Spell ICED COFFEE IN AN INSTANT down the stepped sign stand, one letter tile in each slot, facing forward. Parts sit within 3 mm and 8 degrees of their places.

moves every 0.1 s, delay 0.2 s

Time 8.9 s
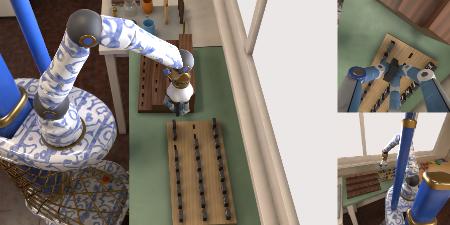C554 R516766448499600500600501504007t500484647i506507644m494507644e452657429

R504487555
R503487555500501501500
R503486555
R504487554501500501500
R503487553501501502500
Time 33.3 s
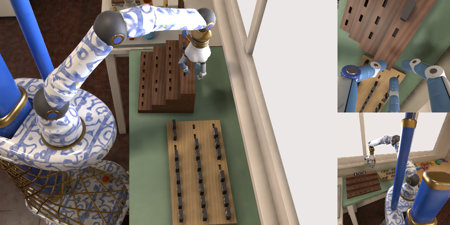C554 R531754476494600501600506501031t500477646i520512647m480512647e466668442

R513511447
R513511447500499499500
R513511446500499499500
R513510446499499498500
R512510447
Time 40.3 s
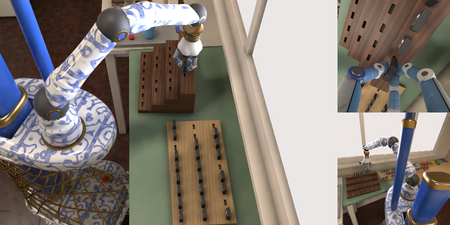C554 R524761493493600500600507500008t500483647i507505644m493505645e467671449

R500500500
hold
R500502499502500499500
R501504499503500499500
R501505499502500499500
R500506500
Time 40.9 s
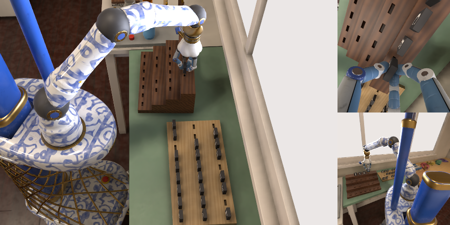C554 R525762493494600501600506500008t500483647i507505644m493505645e467671448

R500506500
R500506500
R500506500
R500506500
R500505500
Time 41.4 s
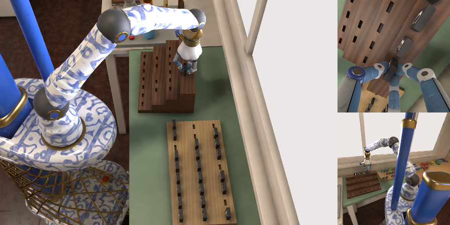C554 R525765493494600502600506500008t500483647i507505644m493505645e467672448

hold
hold
Rt500515492i498495498m504494497
R500501500t500507497i500496499m501496499
Rt500499500i501500500m499500500
Ri501500500
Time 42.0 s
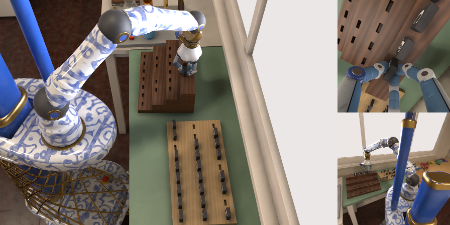C554 R525766493494600502600506500008t500483647i507505644m493505645e468672448

Rt500498500i502501500m498501500
R499499499t500498500i503501500m497501500
R499492499t500497499i504502500m496502500
R500485499t500494499i509504501m490505501
R501479492t500496499i509504501m491504501
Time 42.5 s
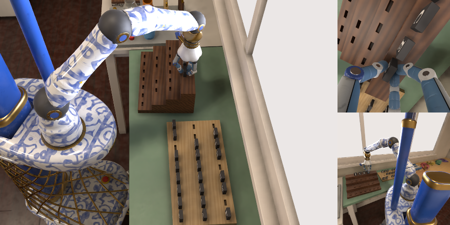C554 R525767493494600502600506500012t500480647i509507644m491507645e468672448

R502479482t500499500i508503502m492503501
R504487466t500502500
R505498453
R506505445500500499500
R506508442
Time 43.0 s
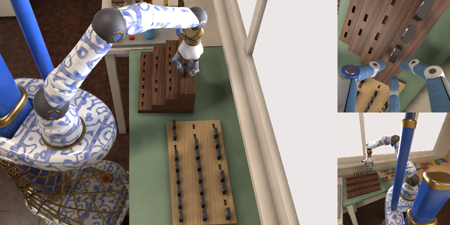C554 R525758485495600503600505500029t500476646i519511646m481511646e465668444

R506509442499499499500
R506509442
R506509443
R506509443
R506509443499499499500
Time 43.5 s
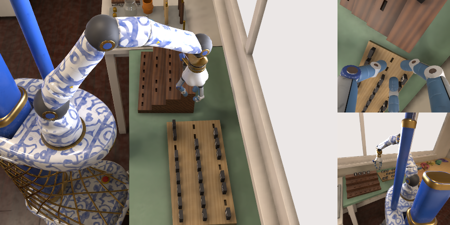C554 R528762456496600502600504501029t500477646i519511646m480511646e462664431

R505509443
R505509442499499499500
R506510443499499499500
R506510443
R506509443499500499500
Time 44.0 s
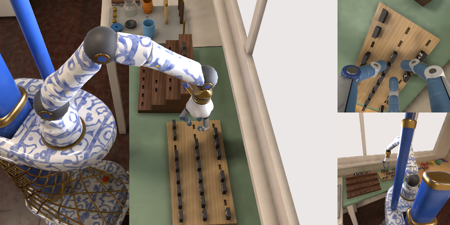C554 R531767426497600502600503502029t500477646i519511646m480511646e463664420

R505509443499500498500
R505509443
R505509443499499499500
R506510443
R505512445
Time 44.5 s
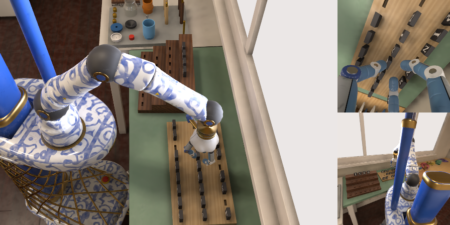C554 R534772397499600501600501503029t500477646i519511646m480511646e466669408

R504516450499500499500
R504521462
R503523475
R501520488
R500514497
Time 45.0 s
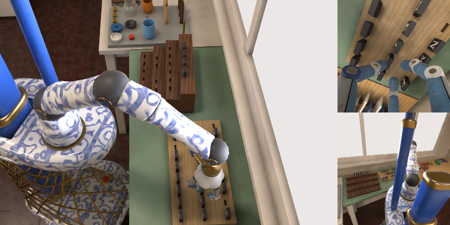C554 R536780370499600501600501504029t500477646i519511646m480511646e471679395

hold
R500502501
hold
hold
R500504501
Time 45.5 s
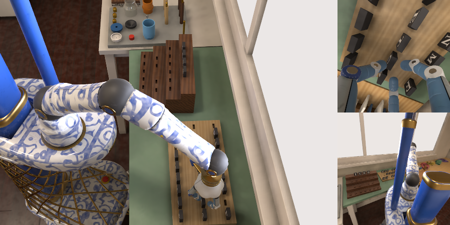C554 R537786367500600500600500504029t500477646i519511646m480511646e472682393

R499510501500499500500
R499515501
R499516500t500502500i498499500m502499500
R500513500t500505500i496498500m504498500
R500509500
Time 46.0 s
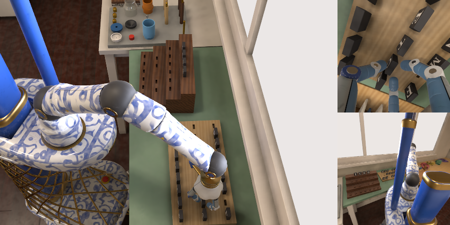C554 R537791368500600500600500505029t500477646i519511646m480511646e473684392

Rt500505500i496498500m504498500
Rt500505500i496498500m504498500
Rt500505500i496498500m504498500
Rt500499500i500499500m504497500
Rm504497500
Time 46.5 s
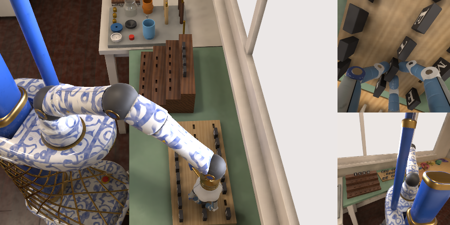C554 R536794368500600500600500505018t500483647i514509647m485509647e475686392

Rm504496500
R500499500t500503499i498499499m501499499
R500493500t500508497i492496496m505496496
R500485500t500513495i487492493m510493493
R499474503t500514494i486491492m513491492
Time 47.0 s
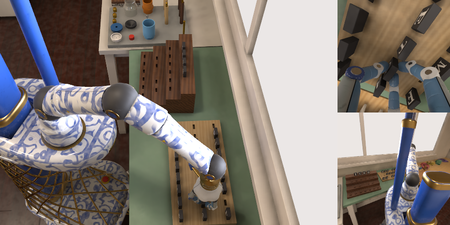C554 R536793368500600500600500505016t500482647i514508647m489507647e475686392

R498465508t500513494i492492495m510491494
R496463517t500514493i496492497m506491495
R493466527t500513494
R490473538i496491497
R487478545t500512494i492493494m509492494
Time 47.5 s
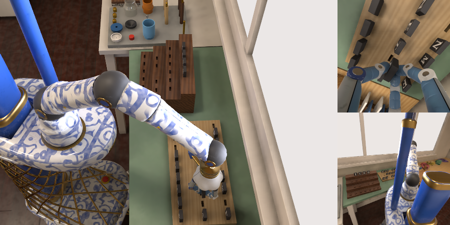C554 R535778372500600500600500505007t500484647i507507644m494507644e470678396

R486484551501501501500
R485488554
R485492555
R485494556500500502500
R486495557
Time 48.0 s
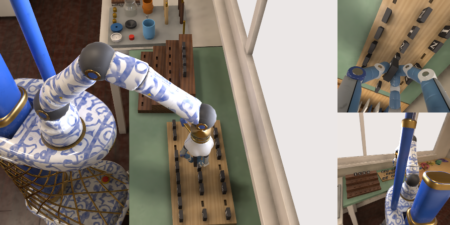C554 R528769397500600500600500504007t500484647i506507644m494507644e462665408

R487496556
R487495557501501501500
R488495557
R489495557501501502500
R490495557
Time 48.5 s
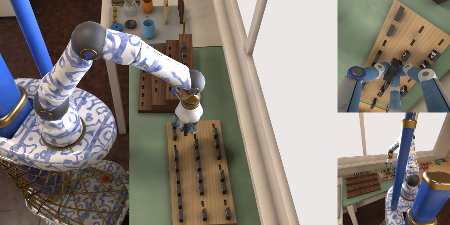C554 R521767427498600500600502503007t500484647i506507644m494507644e456660420

R490495556
R490495557500501501500
R491495558
R492496557
R493496557501500501500
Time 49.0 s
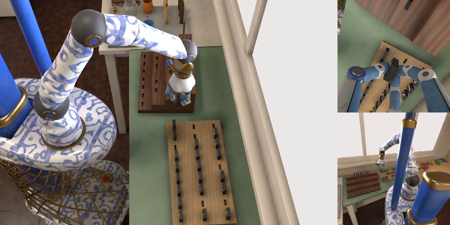C554 R516764456497600500600503502007t500484647i506507644m494507644e455659431

R493496557
R493496557500501501500
R494495557500501501500
R495495558
R495496557501500501500
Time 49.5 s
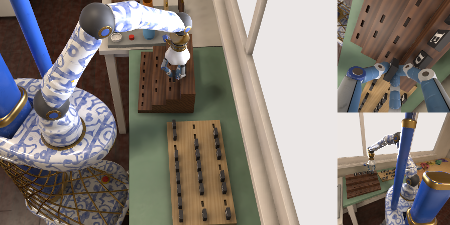C554 R513762486495600499600505501007t500484647i506507644m494507644e458662443

R495496557
R496496557
R496496557
R497497556
R497503552501501500500
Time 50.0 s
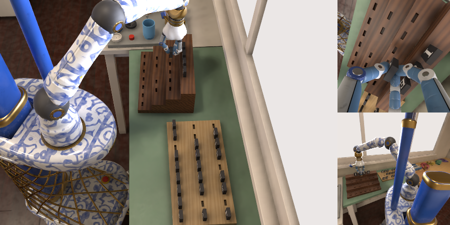C554 R511760516493600499600507500007t500484647i506507644m494507644e462672458

R497510546
R498519530500500500500
R500524514
R501522504
R500514500
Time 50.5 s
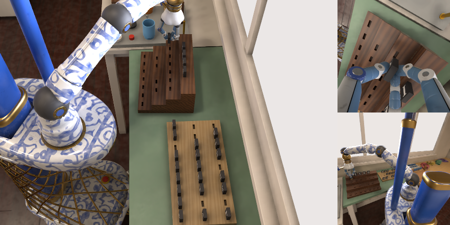C554 R510765538493600499600507500007t500484647i506507644m494507644e465688475

R500507499
hold
R500500500
hold
R500500500501500500500
R502501500502500501500
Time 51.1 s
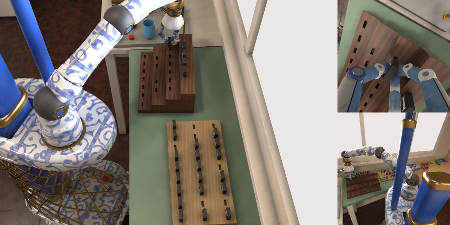C554 R510770539493600500600507500007t500484647i506507644m494507644e466691476

R503503500503500502500
R503505500
R501506499
R500505500
R500505500
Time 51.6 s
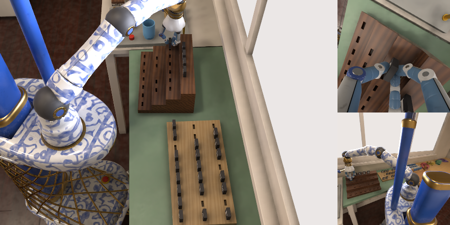C554 R511772539491600503600509500007t500484647i506507644m494507644e467691475

R500506500
R500506500
R500505500
R500503500
hold
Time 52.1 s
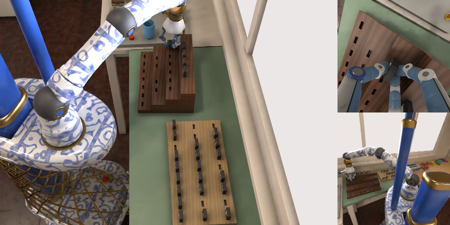C554 R511775539491600503600509500007t500484647i506507643m494507644e468692476

hold
R499501500t500509495i494494496m506494495
Rt500503499i498498499m502498499
R500501500t500499500i501500500m499500500
Rt500499500i501501500m499501500
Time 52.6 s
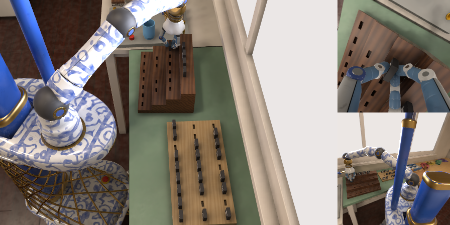C554 R511775539491600503600509500007t500483646i506507643m494507644e468693476

Rt500498500i502501500m498501500
R500499500t500498500i502501500m498501500
R500492500t500495500i507503501m493503501
R500484499t500495500i509503502m490504502
R500474494t500497499i509503502
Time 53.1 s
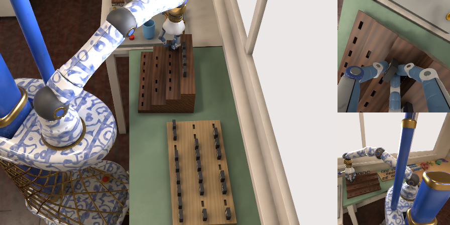C554 R511775539491600503600509500013t500480647i508508644m492508644e468693476

R500467488i507502502m493502501
R500470476e497474478
R501478464499500500500e497470471
R502488452499500499500
R502495446499499499500
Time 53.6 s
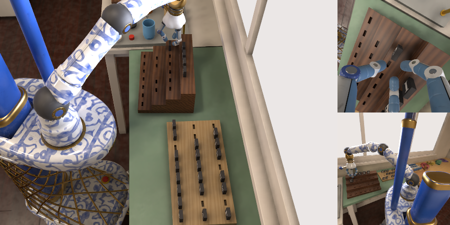C554 R511762532492600503600508500029t500477646i519512646m481512646e466685470

R502501442499499499500
R502504442499499499500
R502505442499499499500
R502506442499499498500
R502506442499499498500
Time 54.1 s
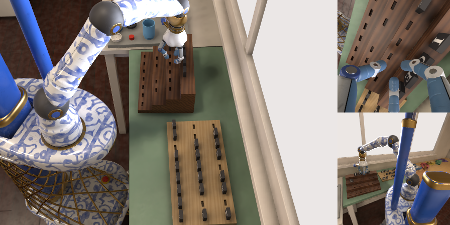C554 R512762503495600502600505502030t500477646i519512646m481512646e462668452

R502506443499499499500i501500500
R502507442499499499500
R502510443499499498500
R502514443
R502518446499499499500
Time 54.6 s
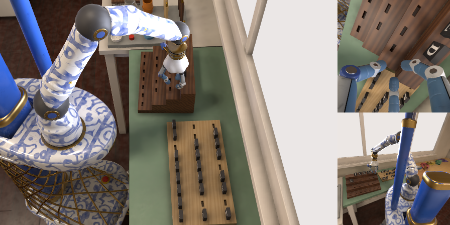C554 R512765473498600501600502504030t500477646i520512646m481512646e456660438

R502523454
R501528463499500499500
R501531475
R500530486
R499523493
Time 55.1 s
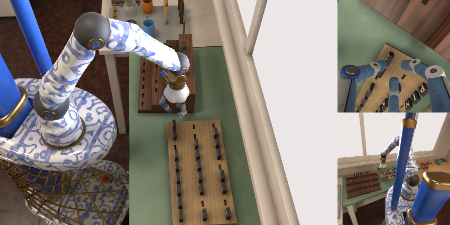C554 R513777449500600501600500505031t500477646i520512646m481512646e457660429

R499515497
R500507500
hold
hold
hold
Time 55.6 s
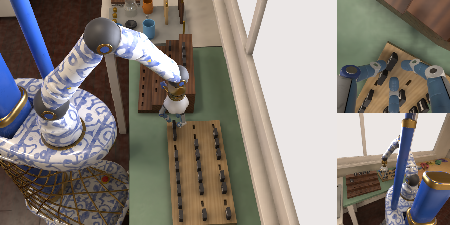C554 R513786447500600500600500505031t500477646i520512646m481512646e462663429

hold
R500505500
R500510499
R501514499
R500516500t500502500i498499500m501499500
R500513500t500504500i496498500m503497500
R500509500
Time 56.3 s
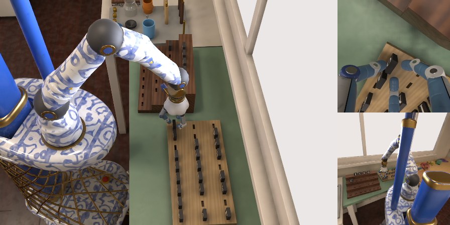C554 R513790447500600500600500505031t500477646i520512646m481512646e464665429

Rt500504500i496497500m504498500
R500501500t500504500i496497500m504498500
Ri496497500m504498500
Rt500504500i496498500m504498500
Rt500499500i499500500m504497500
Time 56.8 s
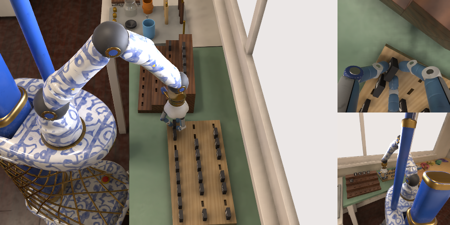C554 R513794447500600500600500505020t500482646i515509647m484509646e467667430

Ri501500500m504497500
R500499500m504497500
R500494500t500504499i496497498m502498498
R500486500t500509496i490494495m507496495
R499473502t500513494i485491491m511493492
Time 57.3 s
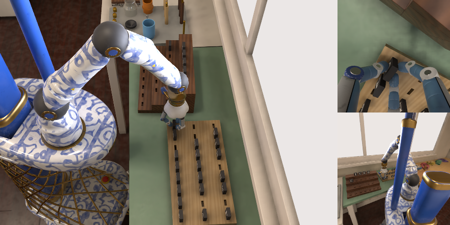C554 R513794447500600500600500505016t500481647i514508647m489507647e467667430

R499463505t500513494i488491493m511492493
R499460512i491492494m509492494
R500462520
R500466530500500501500
R499470537500500502500
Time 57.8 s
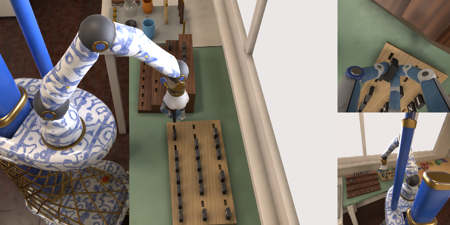C554 R513779449500600500600499505007t500483646i506506644m494506644e458661429

R498476544
R498482550500501502500
R498488554
R498491555500501502500
R497493555500501502500
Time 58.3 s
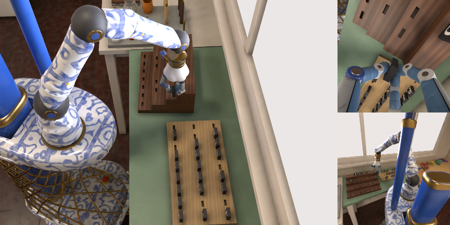C554 R512765469498600500600502504007t500483646i506506644m494506644e454659436

R498494555500502502500
R498494556
R498494556501501501500
R498495556501501502500
R498497554i493492495m507491494
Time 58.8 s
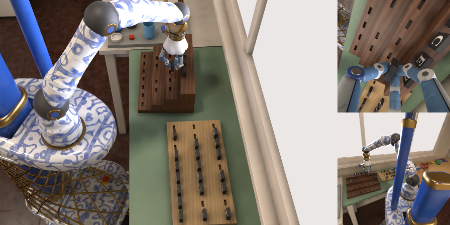C554 R512761498495600499600505501007t500483646i506506644m494506644e460666449

R498503549
R498509541501501500500
R499518526i491493494m509492494
R500524512
R500520503
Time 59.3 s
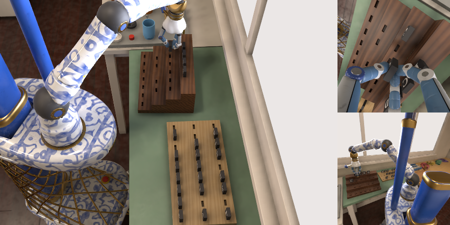C554 R511761524493600500600507500007t500483646i506506644m494506644e465678465

R500514500
hold
R500502499
hold
hold
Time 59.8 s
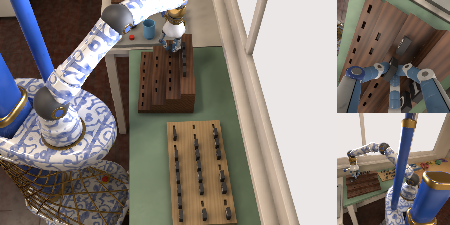C554 R511770528493600500600507499007t500483646i506506644m494506644e467683468

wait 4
R500499500
hold
hold
hold
R500501499
R500503498502499500500
R500505498503499501500
R500505498
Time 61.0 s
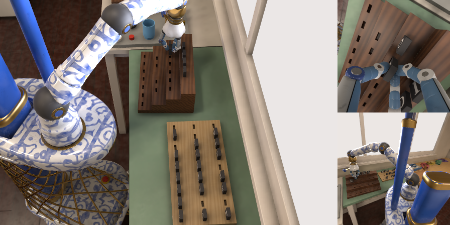C554 R511770527493600500600507500007t500483646i506506644m494506644e467682468

R500506499
R499506500
R500505500
R500505500
R500506500
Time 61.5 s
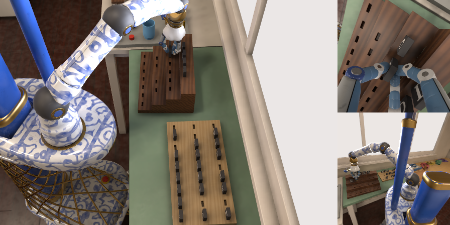C554 R511773527492600503600508501007t500483646i506506644m494506644e468683467

R500505500
hold
hold
hold
R500501500t500510495i493493495m507493495
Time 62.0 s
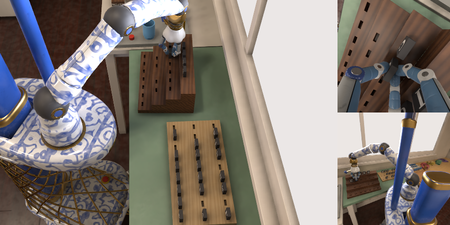C554 R511775527492600503600508501007t500483646i506506644m494506644e468684467

Rt500505498i500498499m500498499
Rt500497500i510503502m490503502
Rt500494501i514505503m486505503
Rt500494501i515505503m485505503
R500499500i509504502m491504502
R499492500t500499500i503502500m497502500
R499484499
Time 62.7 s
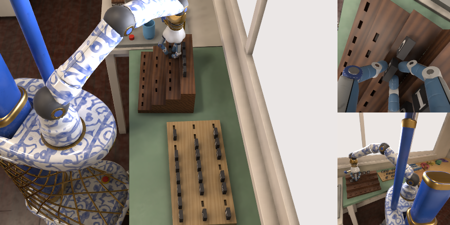C554 R511776527492600503600508501026t500478647i517510646m483510646e468684467

R500474494i499500500
R501467487
R501470475
R502478464
R503488453500500499500e493476468
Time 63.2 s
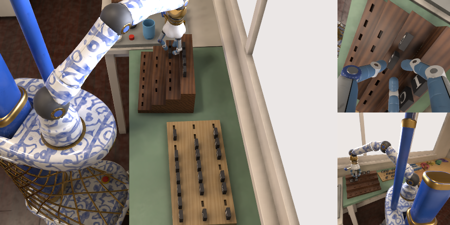C554 R511766525492600503600508501031t500477647i520512647m480512647e466679464

R503496446
R503501442
R503504442499499500500
R503506441
R502506441
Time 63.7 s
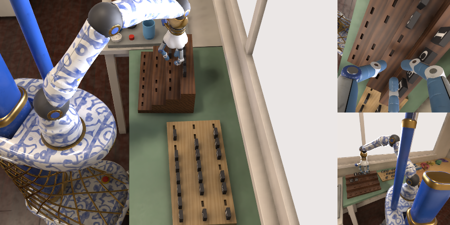C554 R512760501494600504600506501031t500477647i520512647m480512647e461666448

R502506442499500500500
R503506442499500499500
R503506442
R503506442499499499500
R503506441
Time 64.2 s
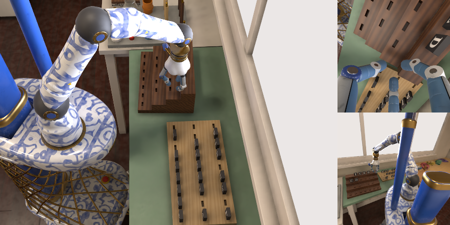C554 R513764470495600503600505502031t500477647i520512647m480512647e456660435

R503506442
R503506442499500499500
R503506442
R502506442499499499500
R502507442499499499500
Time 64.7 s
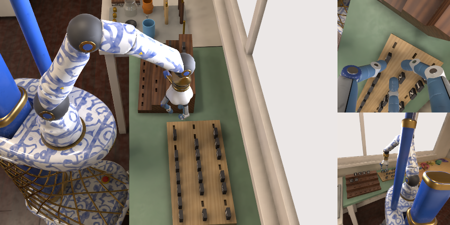C554 R514767440496600502600504503031t500477647i520512647m480512647e453657424

R502507441
R502506441499500499500
R503506442
R502507442499499499500
R503506442
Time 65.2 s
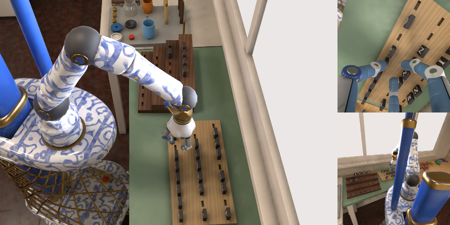C554 R515771409498600502600502504031t500477647i520512647m480512647e453659413

R502506442498500499500
R502506442
R502507442499500499500
R502510443
R502513448499499499500
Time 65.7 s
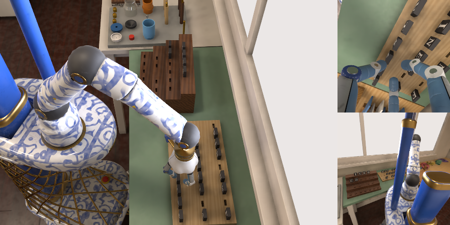C554 R516774379499600501600501504031t500477647i520512647m480512647e456664401

R501519461
R501522475499500499500
R501519488
R500514496
R499507500
